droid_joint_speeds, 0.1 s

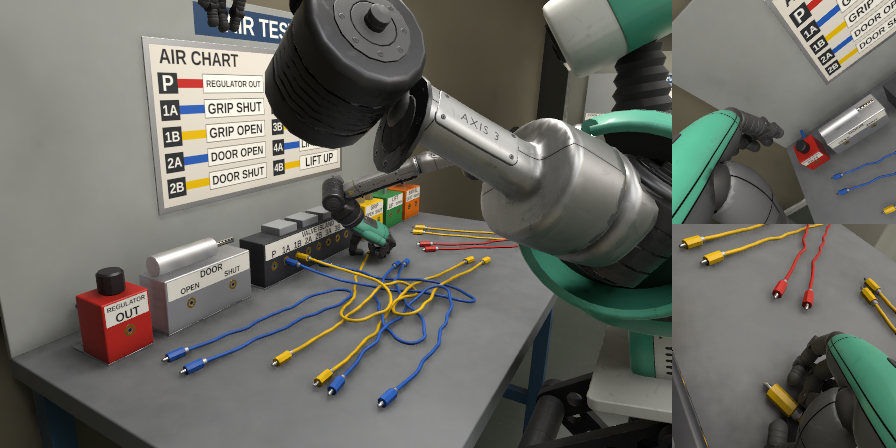R joints 102 16 -121 47 -92 102 -3, 616 -293 -3, 24 -28 -93, -78 -63 -2, 21, tips 17 22 106, 17 72 107, 6 44 74, -10 40 66, -21 39 59. L joints 133 45 -61 85 84 -115 37, 470 239 487, 0 0 -100, -100 0 0, 96, tips 15 12 123, 21 -106 124, 4 -106 125, -13 -107 122, -28 -104 102. Torso joints 195. Base. Camera 39 727 404, 54 -80 -27, -83 -56 0

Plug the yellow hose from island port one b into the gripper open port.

[-0.05, -0.07, -0.02, -0.12, -0.01, 0.03, 0.07, 0.80, 0.000, 0.032, 0.000, 0.001, -0.019, 0.000, 0.000, 0.000, 0.000, 0.000, 0.000, 0.000, 0.000, 0.000, 0.000, 0.00, 0.00, 0.00, 0.00, 0.00, 0.00, 0.00, 0.00, 0.000, 0.000, 0.000, 0.000, 0.000, 0.000, 0.000, 0.000, 0.000, 0.000, 0.000, 0.000, 0.000, 0.000, 0.000, 0.000, 0.000, 0.000, 0.00]
